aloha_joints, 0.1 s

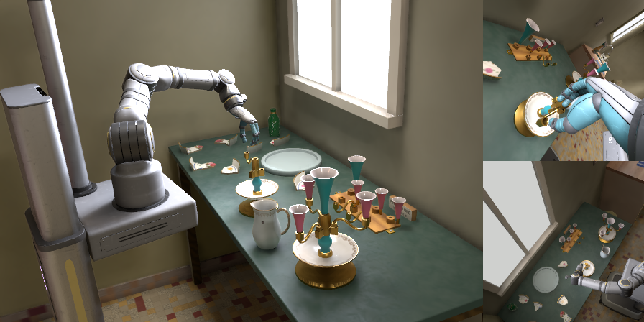R joints -69 65 -64 73 15 81 94, 489 160 208, -8 -9 -99, 17 -98 8, 32, tips 12 17 104, 20 61 105, 5 62 106. Torso joints 566. Base. Camera -256 -1151 761, 44 81 -38, 86 -50 -7
[-1.208, 1.138, -1.115, 1.281, 0.268, 1.407, 1.641, 0.39, 0.012, 0.017, 0.104, 0.020, 0.061, 0.105, 0.005, 0.062, 0.106, 0.566, 0.000, 0.000, 0.000]

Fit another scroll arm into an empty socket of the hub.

[-1.155, 1.098, -1.066, 1.387, 0.206, 1.170, 1.356, 0.40, 0.012, 0.018, 0.104, 0.019, 0.062, 0.105, 0.005, 0.062, 0.105, 0.566, 0.000, 0.000, 0.000]
